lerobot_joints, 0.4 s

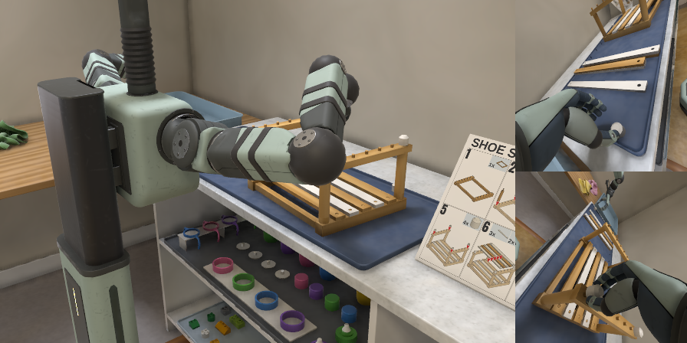R joints 160 82 54 129 65 -32 -100, 370 -253 216, 18 -1 -98, 34 94 6, 17, tips 13 24 104, 17 54 106, 3 52 105, -11 47 102. L joints 149 74 6 62 52 -61 -125, 380 548 65, -16 -22 -96, -81 58 0, 38, tips 13 -14 104, 18 -65 105, 3 -65 105, -10 -65 102. Torso joints 676. Base. Camera -428 -1072 634, 55 75 -38, 80 -60 -2
{"right_j1.pos": 160.0, "right_j2.pos": 82.4, "right_j3.pos": 53.9, "right_j4.pos": 129.4, "right_j5.pos": 65.4, "right_j6.pos": -32.0, "right_j7.pos": -100.3, "right_grip.pos": 20, "right_thumb_x.pos": 13.0, "right_thumb_y.pos": 24.1, "right_thumb_z.pos": 104.1, "right_index_x.pos": 17.5, "right_index_y.pos": 53.9, "right_index_z.pos": 105.8, "right_middle_x.pos": 2.7, "right_middle_y.pos": 52.5, "right_middle_z.pos": 105.4, "right_ring_x.pos": -10.7, "right_ring_y.pos": 47.0, "right_ring_z.pos": 102.4, "left_j1.pos": 148.6, "left_j2.pos": 74.3, "left_j3.pos": 5.8, "left_j4.pos": 61.6, "left_j5.pos": 52.0, "left_j6.pos": -61.5, "left_j7.pos": -125.3, "left_grip.pos": 47, "left_thumb_x.pos": 12.8, "left_thumb_y.pos": -14.4, "left_thumb_z.pos": 104.4, "left_index_x.pos": 17.8, "left_index_y.pos": -64.6, "left_index_z.pos": 105.5, "left_middle_x.pos": 3.3, "left_middle_y.pos": -64.9, "left_middle_z.pos": 105.0, "left_ring_x.pos": -10.2, "left_ring_y.pos": -64.6, "left_ring_z.pos": 101.8, "t1.pos": 675.6, "forward.pos": 0.0, "left.pos": 0.0, "turn_left.pos": 0.0}

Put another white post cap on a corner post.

{"right_j1.pos": 159.3, "right_j2.pos": 80.2, "right_j3.pos": 53.4, "right_j4.pos": 128.0, "right_j5.pos": 65.2, "right_j6.pos": -32.9, "right_j7.pos": -100.0, "right_grip.pos": 2, "right_thumb_x.pos": 13.9, "right_thumb_y.pos": 34.0, "right_thumb_z.pos": 101.0, "right_index_x.pos": 17.7, "right_index_y.pos": 46.0, "right_index_z.pos": 103.5, "right_middle_x.pos": 3.0, "right_middle_y.pos": 49.9, "right_middle_z.pos": 104.1, "right_ring_x.pos": -10.7, "right_ring_y.pos": 47.6, "right_ring_z.pos": 102.4, "left_j1.pos": 148.4, "left_j2.pos": 74.3, "left_j3.pos": 5.9, "left_j4.pos": 61.5, "left_j5.pos": 51.9, "left_j6.pos": -61.5, "left_j7.pos": -125.3, "left_grip.pos": 47, "left_thumb_x.pos": 12.9, "left_thumb_y.pos": -14.2, "left_thumb_z.pos": 104.4, "left_index_x.pos": 17.7, "left_index_y.pos": -65.0, "left_index_z.pos": 105.5, "left_middle_x.pos": 3.4, "left_middle_y.pos": -64.9, "left_middle_z.pos": 105.0, "left_ring_x.pos": -10.1, "left_ring_y.pos": -64.8, "left_ring_z.pos": 101.9, "t1.pos": 675.7, "forward.pos": 0.0, "left.pos": 0.0, "turn_left.pos": 0.0}
